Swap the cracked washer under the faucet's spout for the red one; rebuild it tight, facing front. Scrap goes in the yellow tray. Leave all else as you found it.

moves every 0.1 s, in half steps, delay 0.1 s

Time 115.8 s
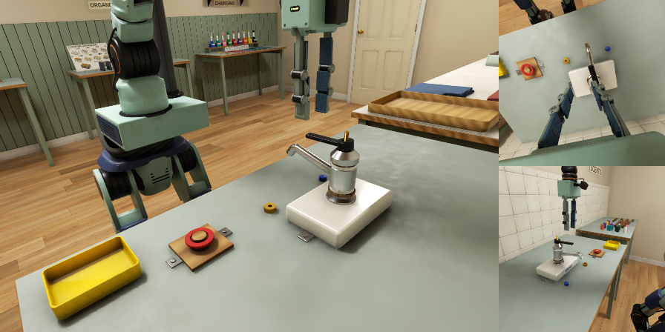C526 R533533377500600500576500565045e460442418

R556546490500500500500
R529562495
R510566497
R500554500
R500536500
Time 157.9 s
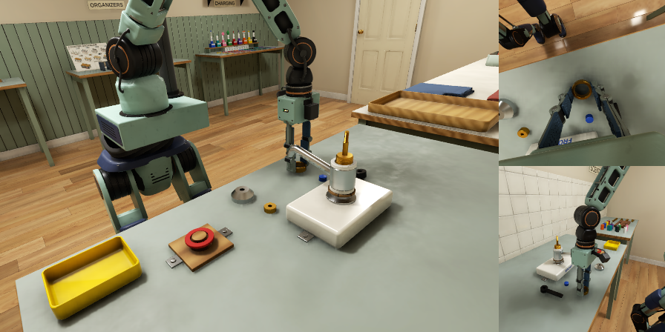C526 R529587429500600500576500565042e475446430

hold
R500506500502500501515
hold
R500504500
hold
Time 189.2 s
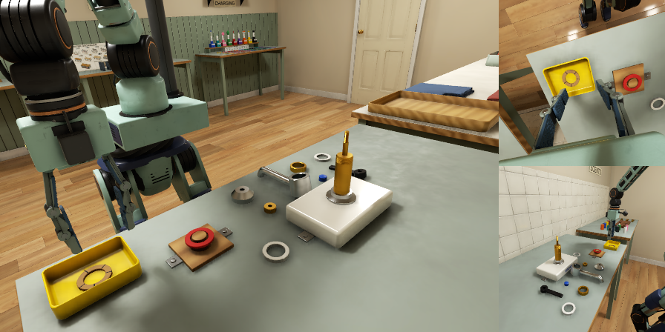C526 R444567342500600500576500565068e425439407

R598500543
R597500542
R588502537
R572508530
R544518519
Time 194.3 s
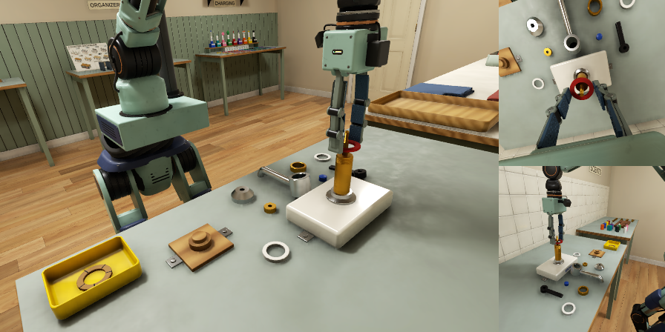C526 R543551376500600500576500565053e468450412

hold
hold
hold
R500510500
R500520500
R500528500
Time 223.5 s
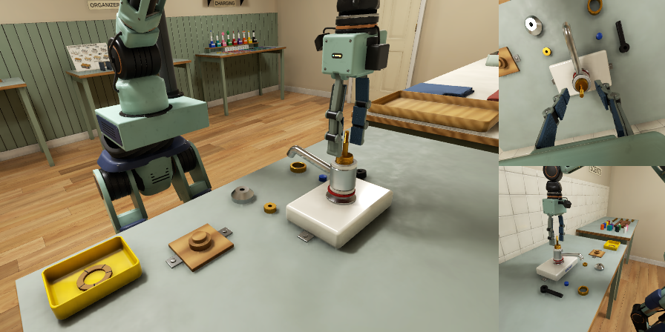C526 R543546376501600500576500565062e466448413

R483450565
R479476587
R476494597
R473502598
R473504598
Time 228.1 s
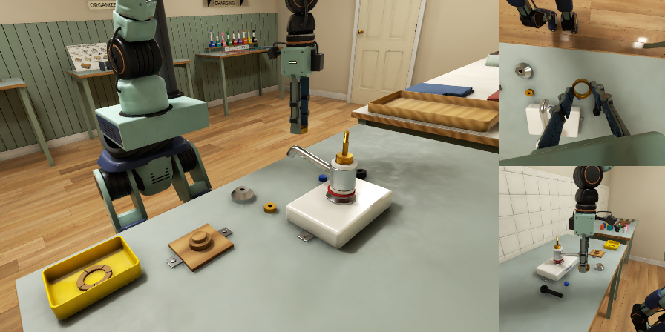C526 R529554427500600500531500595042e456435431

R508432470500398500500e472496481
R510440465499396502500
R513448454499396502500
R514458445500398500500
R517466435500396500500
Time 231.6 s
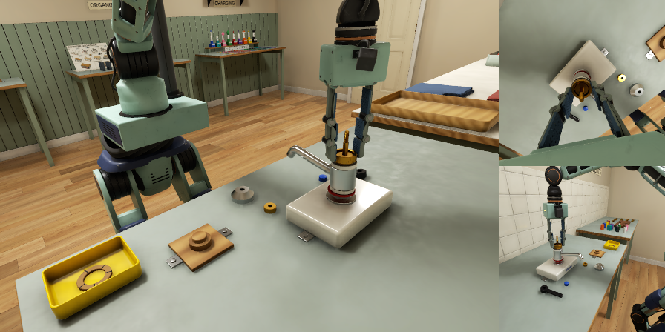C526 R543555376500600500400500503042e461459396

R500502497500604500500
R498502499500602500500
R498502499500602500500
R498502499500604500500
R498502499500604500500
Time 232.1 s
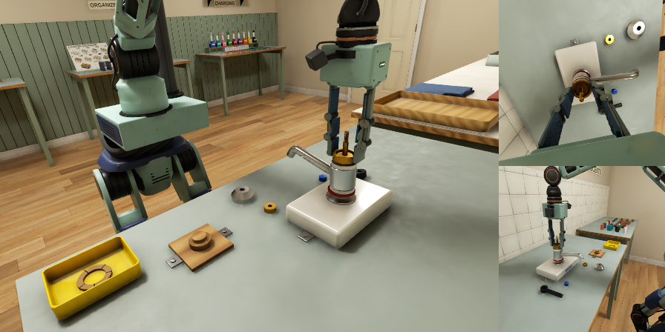C526 R543555376500600500447500585042e464456402

R498502499500602500500
R498502499500602500500
R498502499500602500500e508492519
R497502500500602500500
R497502500500602500500
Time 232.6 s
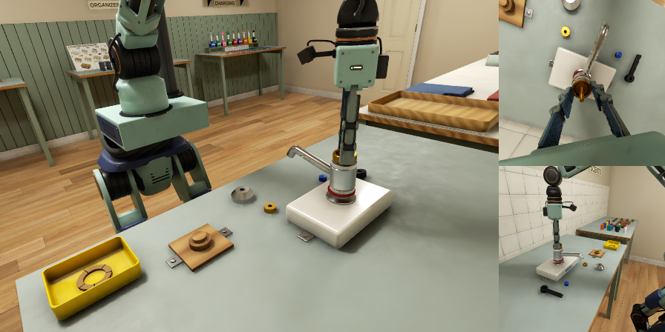C526 R543555376500600500541500591042e467453408

R497502500500604500500
R499502502500602500500
R499502502500604500500
R499502502501604498500
R499502502501602498500
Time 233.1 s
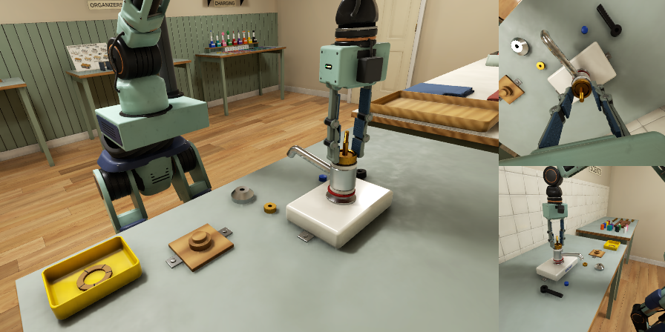C526 R543555376500600500599500515042e471451415

R499502502501602498500
R500502503501602498500e509498515
R500502503501604498500
R500502503501602498500
R500502503501602498500
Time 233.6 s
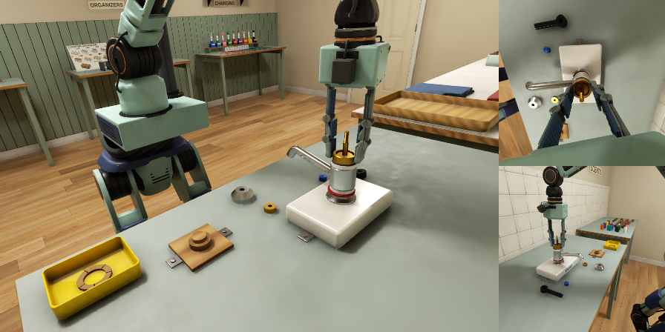C526 R542556376500600500567500426042e475451420

R500502503501602498500
R500502503501602498500
R500502503500604500500
R500502503500598500500
R502500501500584500500
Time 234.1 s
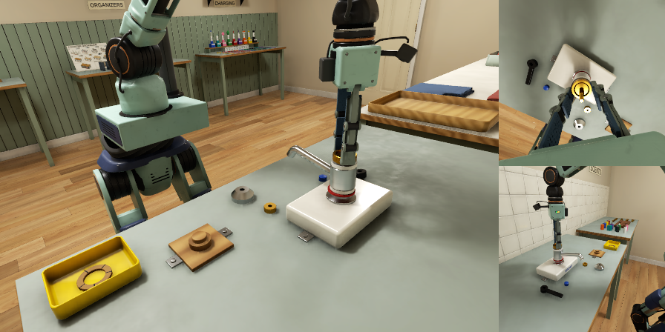C526 R542556376500600500477500403042e479451427

R502502501500566500515
R502502501500536500500
hold
hold
R498498499
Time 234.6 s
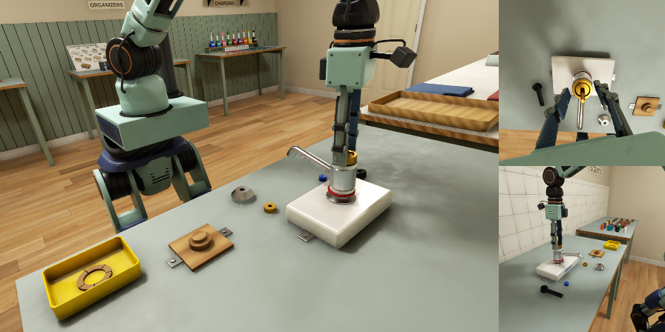C526 R542556376500600500448500415057e480451429

hold
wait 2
R501500498500474500500
R501500498500444500500
R498500499500420500500
R498500499500400500500
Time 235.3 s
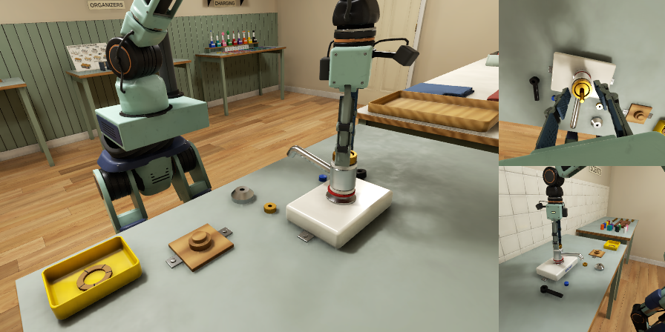C526 R542556376500600500474500403057e479451426

R500500500500392500500
R501500498500390500500
R501500498500390500500
R500500500500392500500
R500500500500392500500
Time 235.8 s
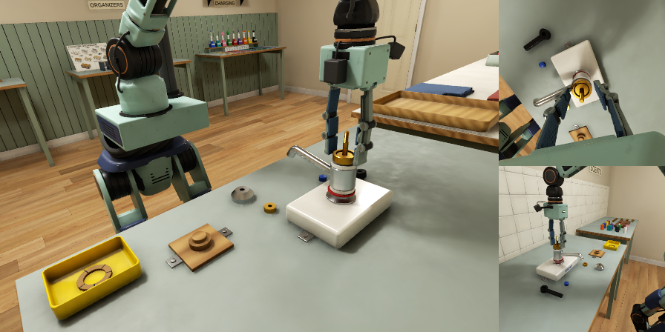C526 R543556376500600500570500429057e475451420

R501500498498392499500
R501500498498392499500
R500500500499392502500
R500500500499390502500
R501500498500390500500
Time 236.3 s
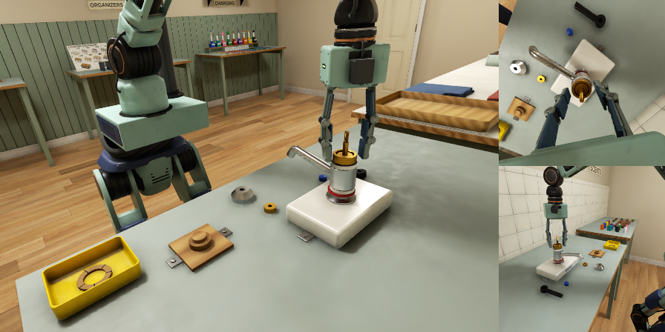C526 R543556376500600500597500524057e471451415

R500500500500390500500
R500500500500390500500e485508471
R500500500499390502500
R500500500499390502500
R499500502500390500500
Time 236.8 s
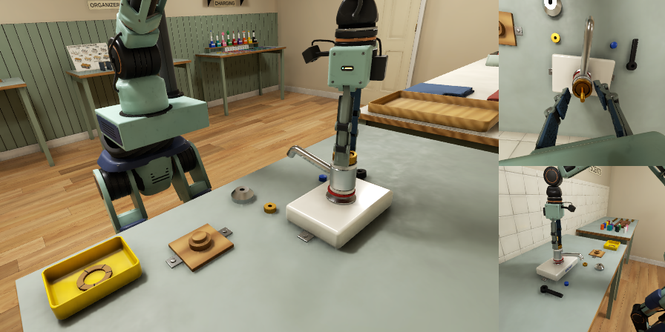C526 R543556375500600500528500596057e467453408

R500500500500390500500
R500502500500392500500
R502502501500390500500
R499500502499390502500e485516471
R497500500499390502500
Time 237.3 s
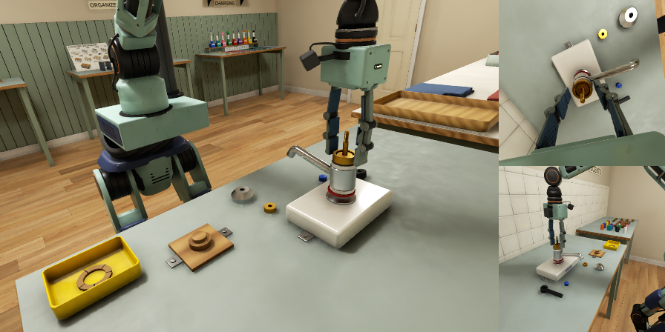C526 R543556376500600500430500572057e463456401

R498500499500392500500
R500500500500392500500
R502500501500392500500
R500502500500390500500
R500502500500392500500
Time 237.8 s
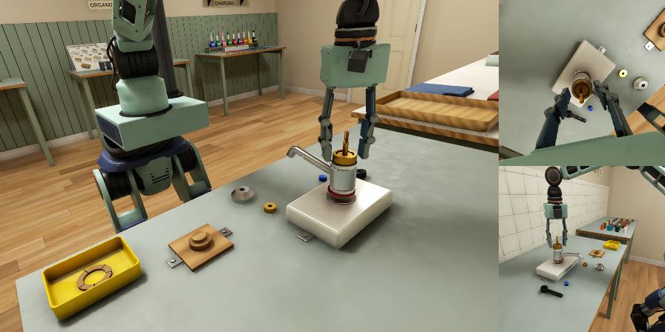C526 R543555376500600500403500476057e460461394

R499500502500394500500
R500500500499410502500
R500500500500432500500e495518484
R500500500500462500500
R498500499500488500500
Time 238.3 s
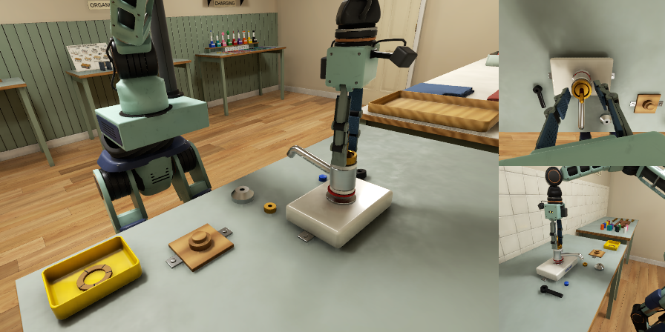C526 R543555376500600500451500413057e458465390

hold
R502500501500502500476
hold
R500500500500500500500
hold
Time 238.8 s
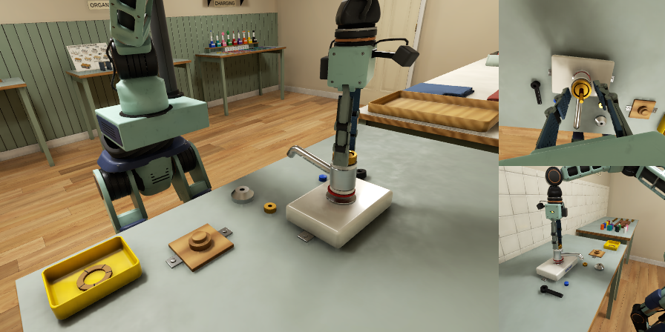C526 R543555376500600500453500412046e458465390

hold
hold
hold
hold
R498500499500526500500
R498500499500556500500
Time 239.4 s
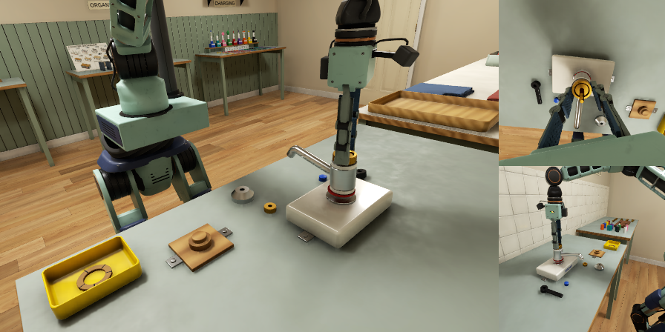C526 R543555376500600500451500413042e458465390

R498500499500584500500
R500500497500602500500
R500500497500610500500e509484517
R500500497500610500500
R498500496500608500500
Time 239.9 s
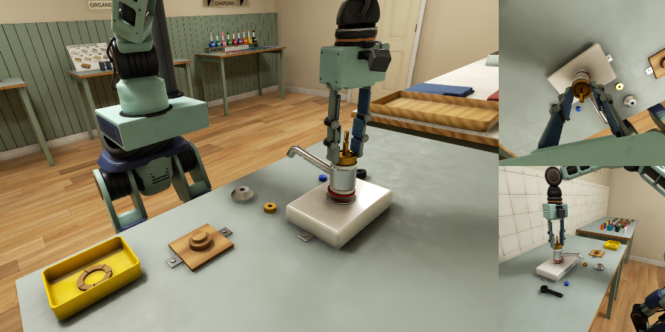C526 R543555376500600500402500481042e461460395

R498500496500612500500
R498500496500610500500
R498500496500610500500
R500500497498610499500
R500500497498612499500
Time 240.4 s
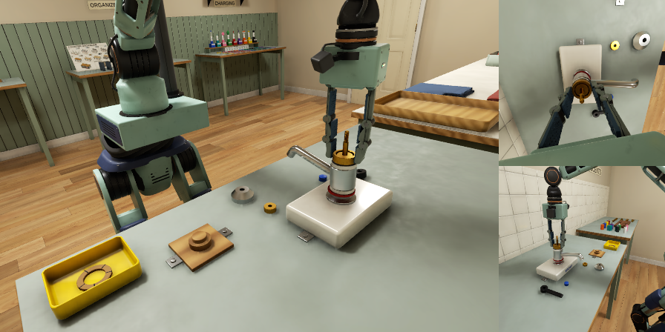C526 R543556376500600501434500575042e464455402

R500500497500612500500
R500500497500612500500
R500500497500610500500
R500500497500610500500e513494520
R500500497500608500500
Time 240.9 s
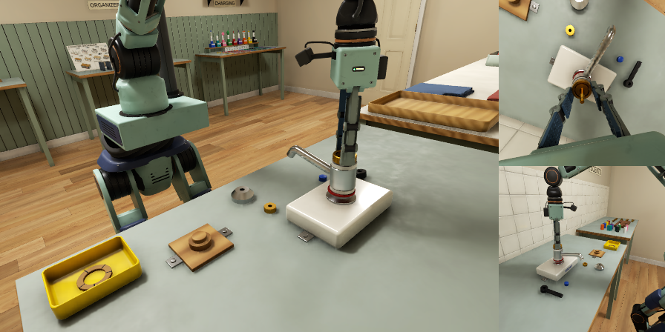C526 R543556376500600500533500595042e468452409

R500500497500610500500
R501500498500610500500
R501500498500610500500
R501500498500608500500
R501500498501610498500
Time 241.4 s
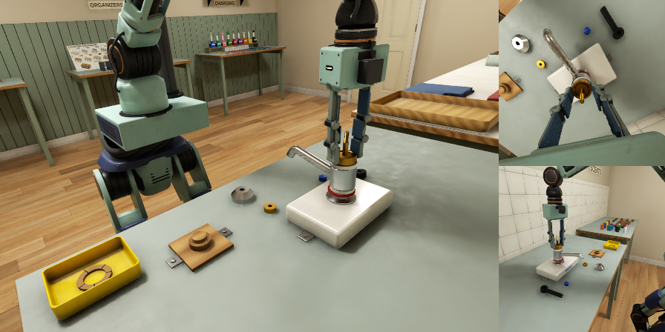C526 R543556376500600500598500519042e472451416

R500500500501610498500
R500500500500610500500
R500500500500610500500
R500500500500608500500e509498517
R500500500500608500500
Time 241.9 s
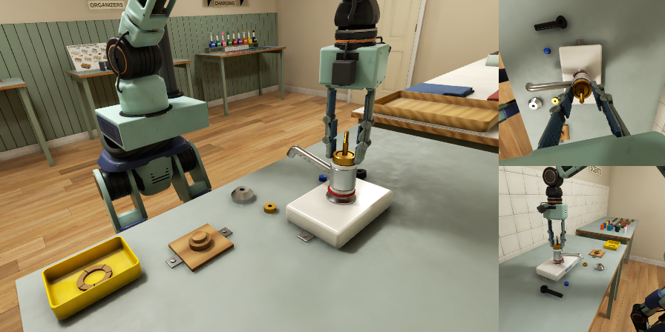C526 R543556376500600501565501424042e476451422

R498500499500610500500
R498500499500608500500
R498500499500606500500
R498500499500590500500
R500500497500570500515
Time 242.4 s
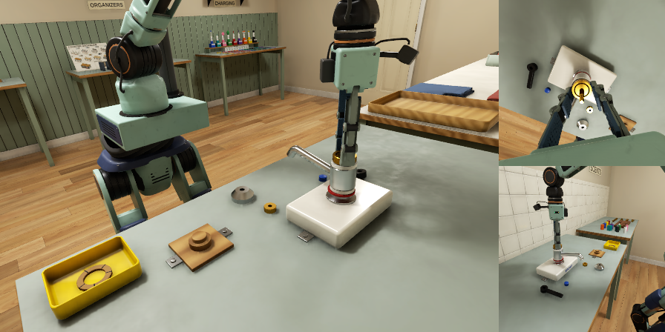C526 R542556376500600500471500404042e480451428

R500500497500540500500
hold
hold
R500500503
hold
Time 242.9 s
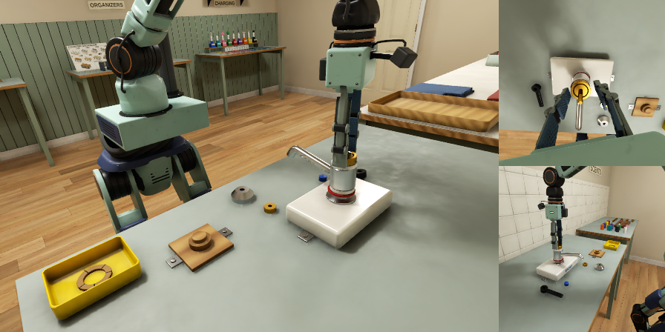C526 R542556375500600500448500415057e481451429

hold
hold
R500500500500474500500
R500500500500444500500
R500500500500418500500
R502500501500400500500
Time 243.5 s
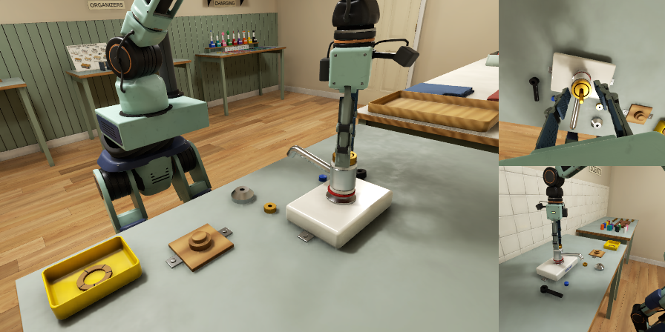C526 R542556376500600500474500403057e479451427

R500500500499392502500
R500500500499392502500
R502500501500390500500
R500500500500390500500
R500500500500390500500e481500473
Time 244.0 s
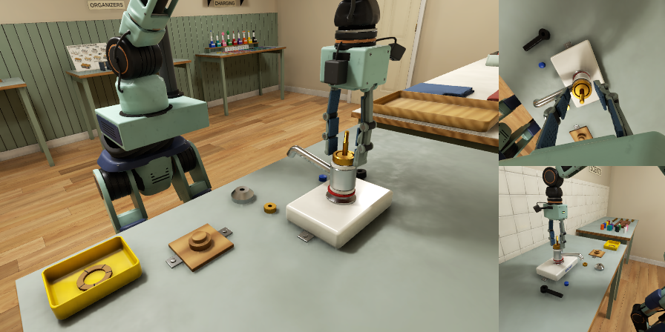C526 R543556376500600500570500429057e476451421

R502500501500392500500
R501500498500390500500
R500500500500392500500
R500500500500392500500
R500500500500390500500
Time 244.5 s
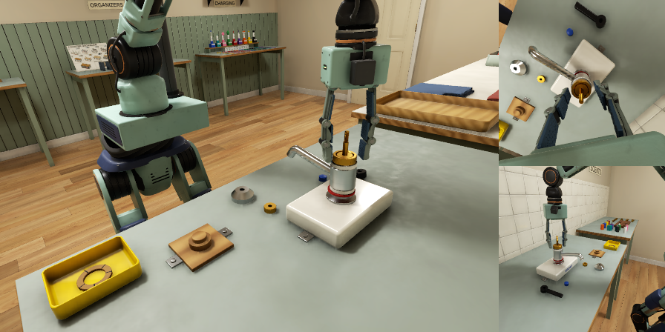C526 R543556376500600500597500525057e471451414

R501500498500392500500
R500500500500392500500
R500502500499390502500e484510472
R500502500499390502500
R500500500500392500500
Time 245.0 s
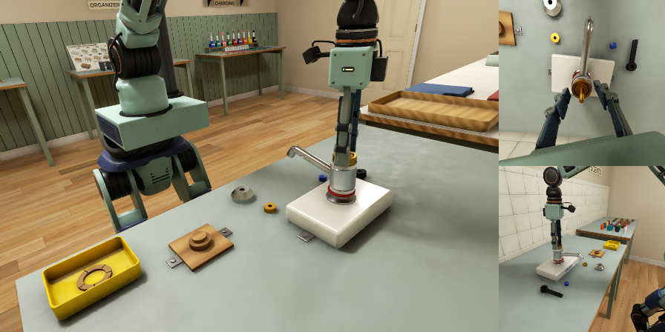C526 R543556376500600500527500596057e467454407

R500500500500392500500
R499500502500390500500
R499500502500390500500
R499502502500390500500
R500502500500390500500
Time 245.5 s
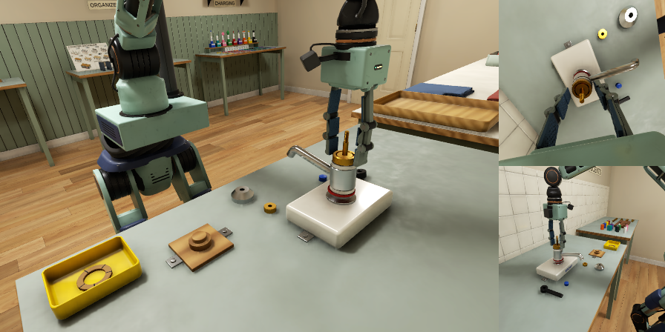C526 R543556376500600500430500572057e464456401

R500500500500392500500
R500500500500390500500e486520472
R498500499500392500500
R498502499500392500500
R500500500500392500500
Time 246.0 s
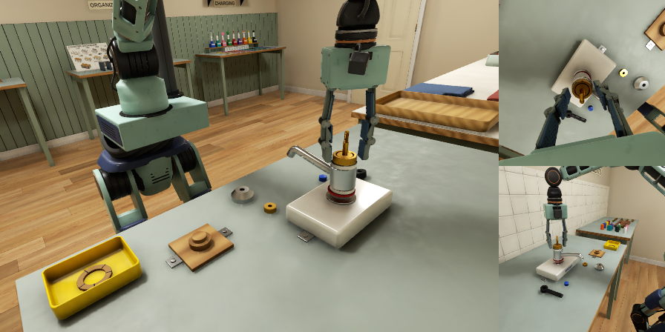C526 R543556376500600500403500476057e460461394

R500500503500394500500
R500500500500410500500
R500502500500430500500e493518482
R500500500500460500500
hold
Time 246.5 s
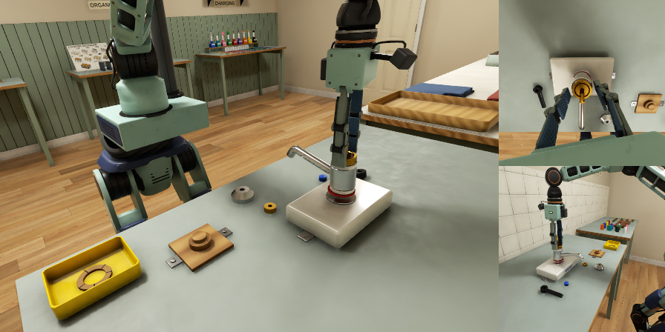C526 R543556376500600500451500413057e458466389

hold
R500500500500502500476
hold
hold
hold
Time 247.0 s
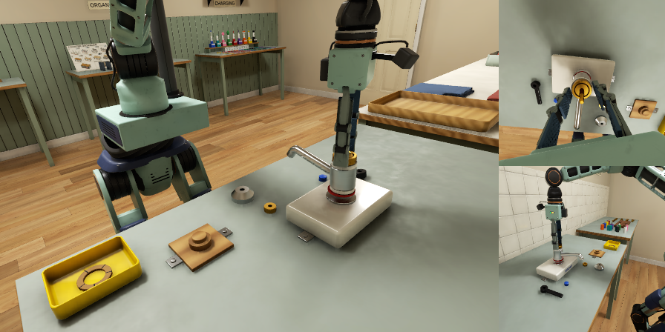C526 R543556376500600500453500412042e458466389

hold
hold
hold
hold
R502500501500524500500
R502500501500552500500
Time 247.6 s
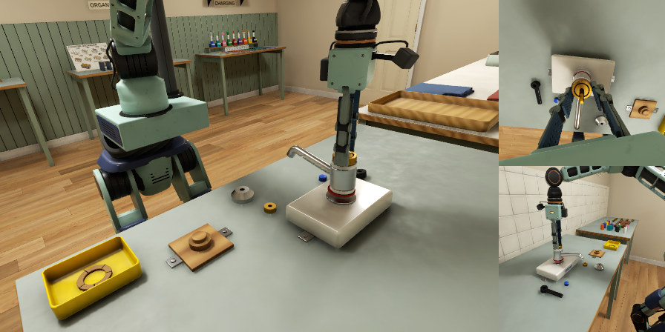C526 R543556376500600500446500416042e458465390

R500500500500576500500
R500500500500594500500
R501500498500602500500
R501500498500606500500e510484520
R501500498500604500500
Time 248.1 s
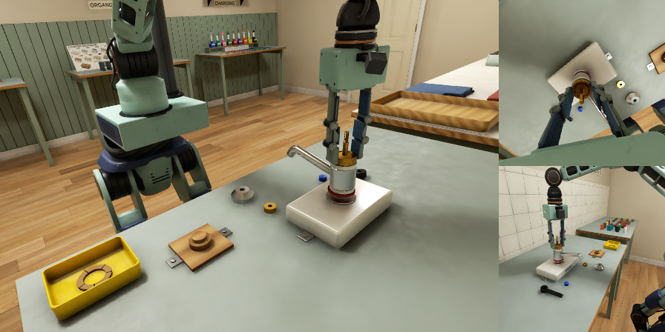C526 R543556376500600500401500488042e461460395

R501500498500602500500
R501500498500602500500
R501500498500604500500
R501500498500604500500
R501500498500602500500
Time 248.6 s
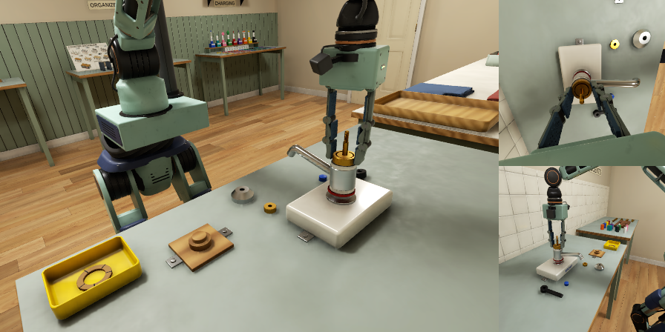C526 R543556376500600501435500576042e464456402

R501500498499604502500e511490519
R501500498499604502500
R501500498500604500500
R501500498500604500500
R501500498500606500500
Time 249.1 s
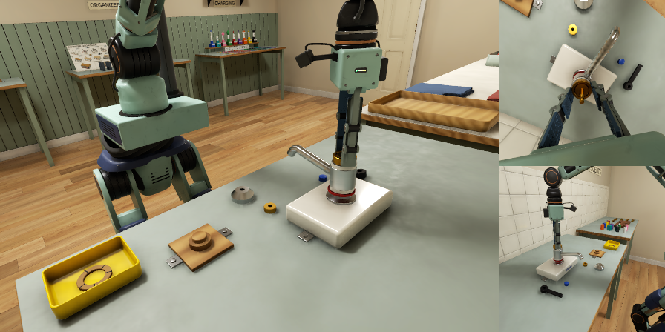C526 R543556376500600500527500596042e468453408

R501500498500606500500
R500500500501604498500
R502500501501602498500
R502500501501604498500
R502500501501604498500
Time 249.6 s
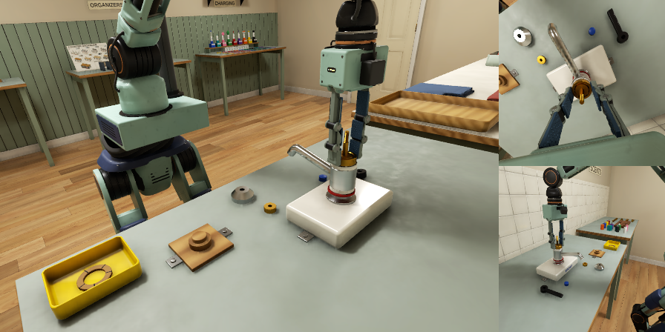C526 R543557376500600500596500529042e472451414

R502500501501604498500
R502500501501604498500
R500500503501604498500
R500500503500604497500e507496518
R500500503498602499500
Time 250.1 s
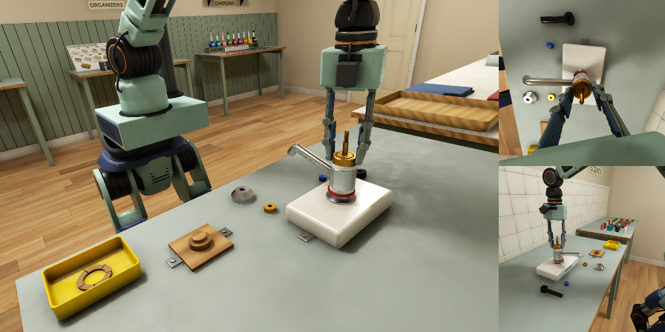C526 R543557376499600500576501435042e475451420

R500500503501602498500
R500500503501602498500
R500500503500602500500
R500500503500604500500
R500500503500602500500
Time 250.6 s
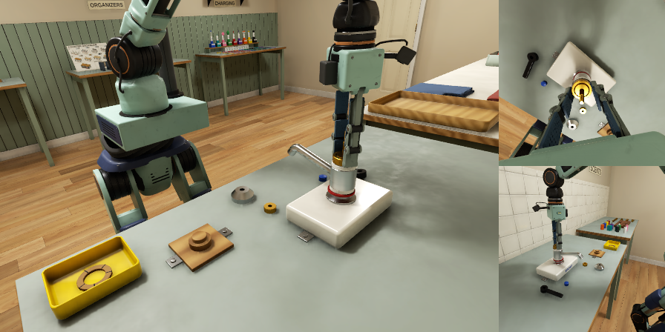C526 R542557376500600500489500401042e479451426

R500500503500586500500
R500500503500566500500e517506523
R500500503500540500500
R500500503500516500500
hold
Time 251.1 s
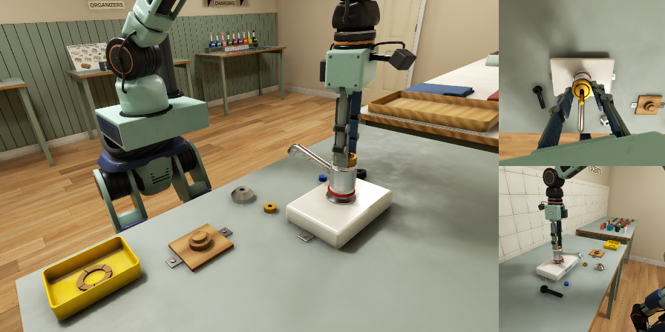C526 R543557376500600500443500418043e482452431

hold
R499500504502502501514
hold
hold
R498502499
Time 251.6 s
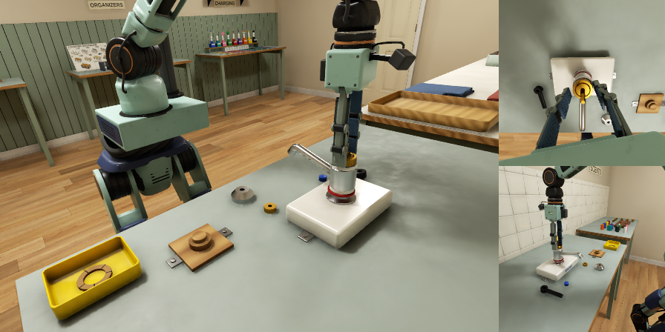C526 R543557377500600500443500418057e482452431

hold
hold
hold
R500474500e502496517
R500446500e497488523
R495422504500494500500
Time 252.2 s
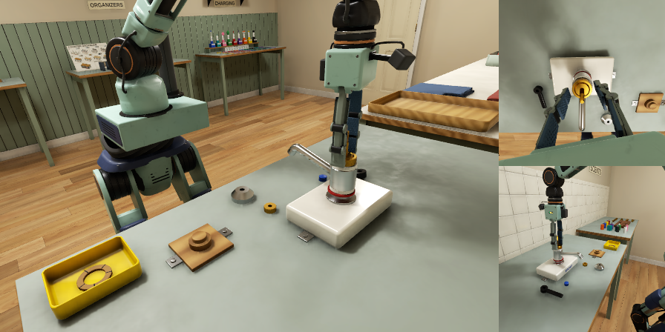C526 R543553376500600500442500418057e482451433

R484416505500484500511
R459432514500456500500
R435460526500426500500
R421484527499408502500
R415496528499402502500
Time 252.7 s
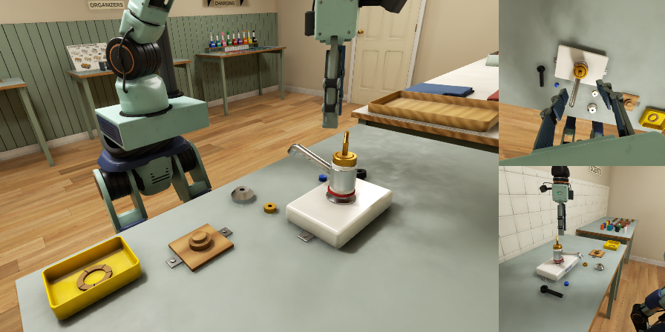C526 R532537380501600500481500402068e467438437

R414502533499400502500
R414502533499400502500
R420506532500402503500
R422516529500398503500
R429526526500400503500
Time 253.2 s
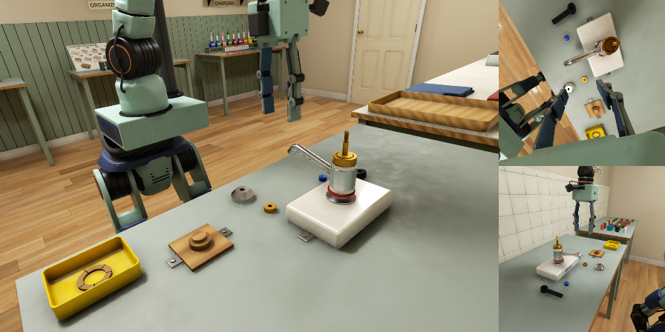C526 R509538389501600499570499428068e446429442

R436538524500400503500
R444556520500400503500
R454570517500402500500
R466586512500406500500
R480594507499414502500
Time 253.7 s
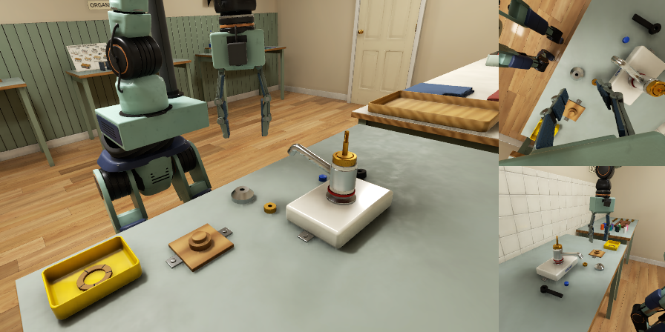C526 R493553395501600500599499516068e443428441

R492592504499428502500
R497582500499444502500
R498564499500464500500
R500540500500482500500
R500518500
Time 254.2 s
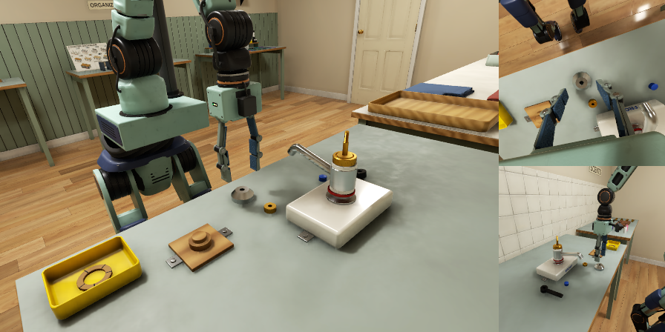C526 R491574395500600500577500564068e453434431

hold
R500500500
hold
R500502500
R500518500
R500534500
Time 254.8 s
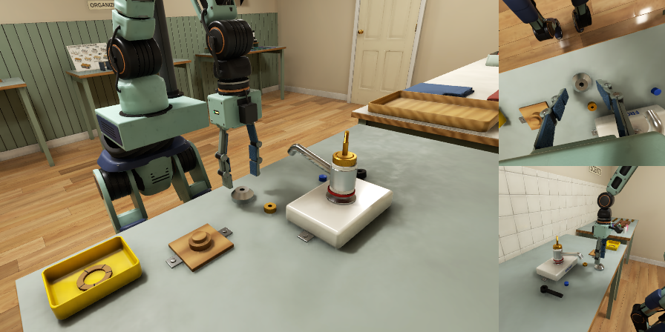C526 R491576395500600500576500565068e455435430

R501538498
R500538500
R500532500
R500524500
R500514500
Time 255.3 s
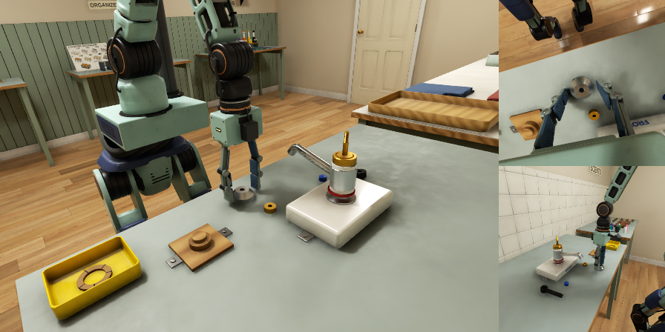C526 R491586395500600500576500565068e461439425

hold
hold
R500498500500500500476
hold
hold
